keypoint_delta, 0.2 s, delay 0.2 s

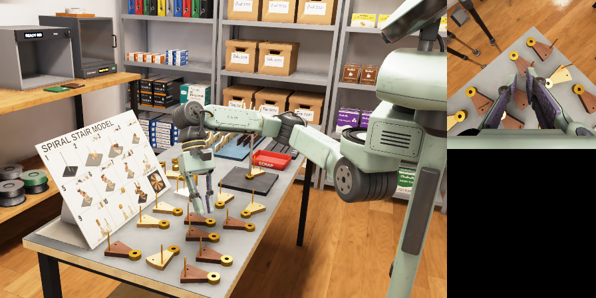R -29 486 897, 22 87 -45, -90 0 -43, 18. Base. Camera 604, 1 34 94, 100 -4 0

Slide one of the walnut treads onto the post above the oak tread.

R463512454522500530535500511
